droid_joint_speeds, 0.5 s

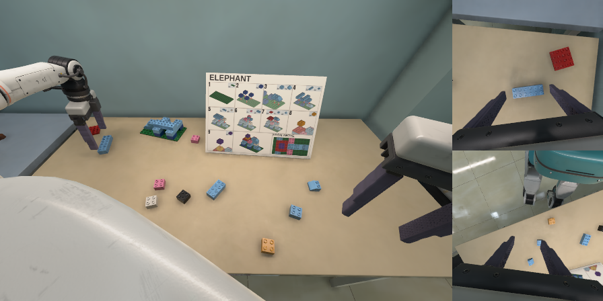R joints 107 37 -82 118 -69 99 -96, 349 -120 233, 0 0 -100, 0 100 0, 70. L joints 93 86 -103 58 -94 85 107, 315 738 59, -12 12 -98, 72 70 0, 118. Torso joints 293. Base. Head 30 47. Camera 139 40 502, 60 34 -73, 50 -87 0

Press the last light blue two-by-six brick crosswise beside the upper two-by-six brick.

[0.00, 0.00, 0.00, 0.00, 0.00, 0.00, 0.00, 0.45, -0.17, -0.03, -0.07, -0.03, 0.12, -0.20, 0.01, 0.14, 0.000, 0.000, 0.000, 0.000, 0.00, 0.00]
